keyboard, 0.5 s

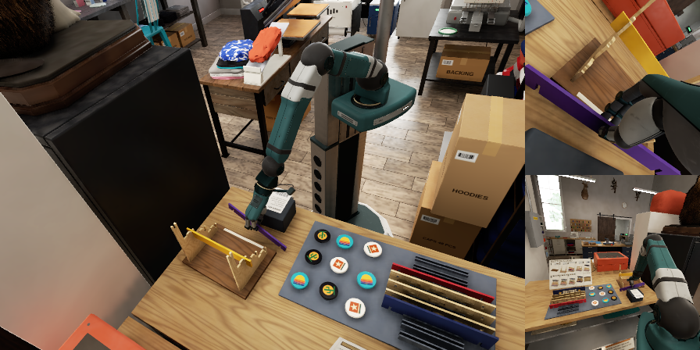R -137 899 701, -12 99 8, -63 -1 -78, 4, tips 15 38 124, 24 56 125, 6 56 124. Base. Camera 1845, -9 68 73, 99 13 0

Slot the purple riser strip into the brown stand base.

> a13 f25 s4 i3 q5 j3 x4 thumb 1 5 -1 index -1 -2 0 middle 0 -3 -1
